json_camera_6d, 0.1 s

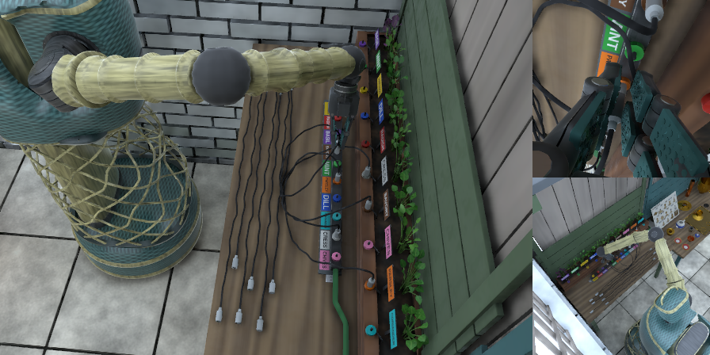R 208 -108 1443, -5 87 50, 99 10 -6, 13. Base. Camera 1246, 0 -57 -82
{"arm": {"position": [0.208, -0.108, 1.443], "rotation": [0.103, -0.490, 0.866, 0.993, 0.097, -0.063], "gripper": 0.013}, "base": [0.000, 0.000, 0.000]}

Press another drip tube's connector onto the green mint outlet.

{"arm": {"position": [0.207, -0.106, 1.446], "rotation": [0.082, -0.496, 0.865, 0.996, 0.076, -0.051], "gripper": 0.000}, "base": [0.000, 0.000, 0.000]}
